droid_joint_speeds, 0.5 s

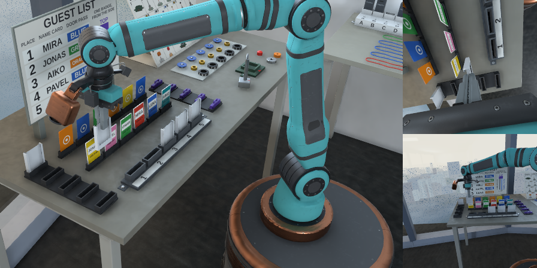R joints -42 7 94 0 79 -43, 556 449 942, 0 0 -100, -100 9 0, 0. Camera -102 1331 1666, 32 -76 -57, -91 -42 6

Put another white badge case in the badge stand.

[0.02, -0.31, 0.46, 0.00, -0.15, -0.02, 1.00]
